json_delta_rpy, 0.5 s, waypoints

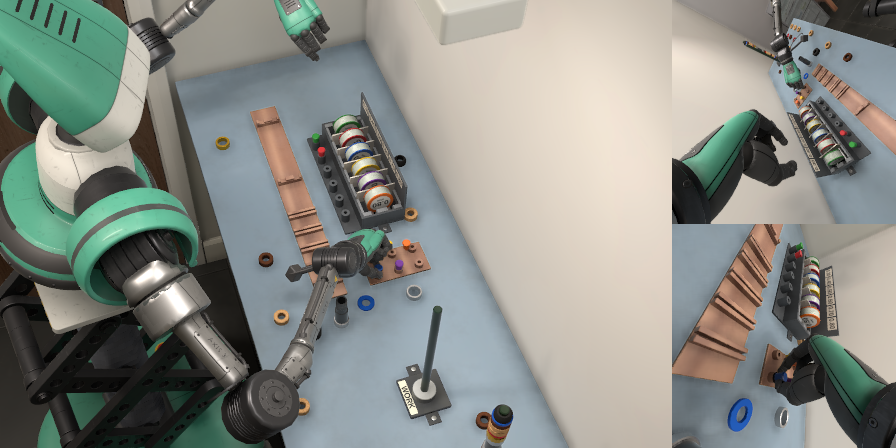R 490 -195 30, 42 -23 -88, 49 87 1, 0, tips 13 35 124, 17 57 125, 6 44 68, -10 40 61, -21 40 55. L 540 183 285, 40 -7 -91, 17 98 0, 16, tips 15 -25 124, 15 -68 126, 6 -44 74, -10 -40 66, -21 -39 60. Base. Camera -47 -1054 1540, 27 53 -80, 89 -46 0

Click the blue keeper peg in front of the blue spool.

{"right": {"position": {"x": -0.2, "y": 0.5, "z": 14.4}, "thumb": {"thumb_x": 6.2, "thumb_y": 26.3, "thumb_z": -10.9}, "index": {"index_x": 3.8, "index_y": -23.7, "index_z": -11.8}, "middle": {"middle_x": 0.0, "middle_y": 0.1, "middle_z": -4.1}, "ring": {"ring_x": 0.0, "ring_y": 0.5, "ring_z": -2.7}, "little": {"little_x": -0.3, "little_y": 0.4, "little_z": -2.9}}, "left": {"position": {"x": 0.0, "y": -0.1, "z": 0.0}, "thumb": {"thumb_x": 0.2, "thumb_y": -0.3, "thumb_z": 0.0}, "index": {"index_x": -0.2, "index_y": 0.2, "index_z": 0.0}, "middle": {"middle_x": -0.1, "middle_y": 0.4, "middle_z": -0.2}, "ring": {"ring_x": -0.1, "ring_y": 0.0, "ring_z": -0.2}, "little": {"little_x": 0.3, "little_y": 0.1, "little_z": 0.0}}, "base": {"forward": 0.0, "left": -0.1, "turn_left": 0.0}}
